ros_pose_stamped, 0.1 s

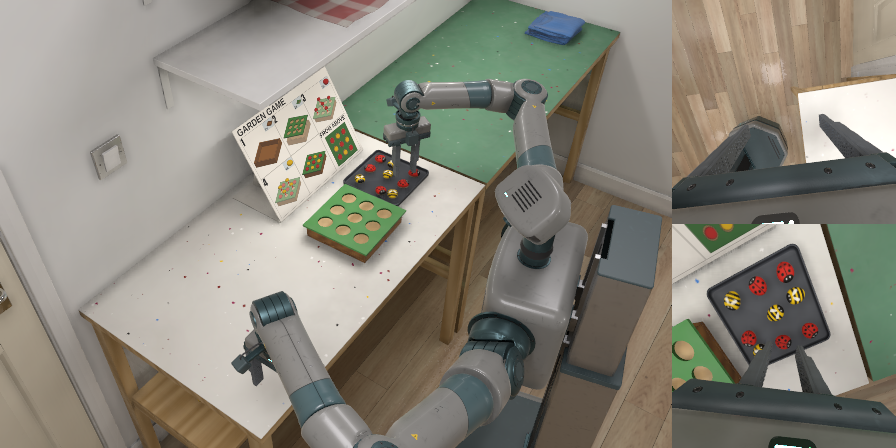R 489 -484 68, 0 0 -100, -73 -69 0, 43. L 446 410 172, 0 0 -100, 97 -24 0, 128. Base. Camera 26 1073 1390, 29 -66 -69, -92 -39 -2
right_pose: {position: {x: 0.4887, y: -0.4838, z: 0.0681}, orientation: {x: -0.918, y: 0.396, z: 0.002, w: 0.001}}
right_gripper: {position: 0.0434}
left_pose: {position: {x: 0.4460, y: 0.4105, z: 0.1724}, orientation: {x: 0.787, y: 0.617, z: 0.001, w: 0.001}}
left_gripper: {position: 0.1280}
base: {forward: 0.0000, left: 0.0000, turn_left: 0.000}

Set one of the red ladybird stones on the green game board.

right_pose: {position: {x: 0.4896, y: -0.4839, z: 0.0512}, orientation: {x: -0.918, y: 0.396, z: 0.002, w: 0.001}}
left_pose: {position: {x: 0.4459, y: 0.4104, z: 0.1725}, orientation: {x: 0.787, y: 0.617, z: 0.001, w: 0.001}}
base: {forward: -0.0001, left: 0.0000, turn_left: 0.000}
